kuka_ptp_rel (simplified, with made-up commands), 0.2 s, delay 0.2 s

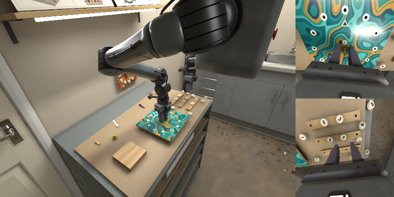R joints 79 69 -124 122 -52 -25 -46, 282 -343 104, 0 0 -100, 1 -100 0, 36. L joints 71 4 -119 97 -62 -22 -7, 293 -3 57, 0 0 -100, -17 -99 0, 27. Torso joints 766. Base. Camera -86 584 633, 55 -66 -52, -79 -61 -7

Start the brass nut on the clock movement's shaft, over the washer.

L: PTP_REL {A1 1.60, A2 0.63, A3 1.41, A4 2.69, A5 -2.10, A6 0.55, A7 2.22}
L: GRIP(26.8)
